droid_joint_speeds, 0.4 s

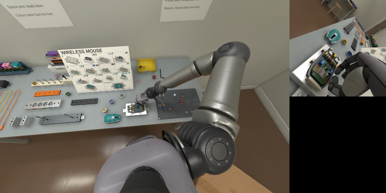R joints 110 49 25 121 -28 -3 -81, 363 -88 53, 2 7 -100, 25 97 7, 0, tips 15 31 90, 16 48 91, 6 36 61, -8 34 54. Torso joints 818. Base. Head -20 64. Camera 109 -23 685, 42 -15 -90, -34 -94 0

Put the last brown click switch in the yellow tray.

[0.01, 0.02, 0.00, 0.01, 0.00, -0.02, 0.00, 0.94, 0.000, -0.001, 0.002, 0.000, 0.000, 0.000, 0.000, 0.000, 0.000, 0.000, 0.000, 0.000, 0.000, 0.000, 0.000, 0.000, 0.00, 0.00]
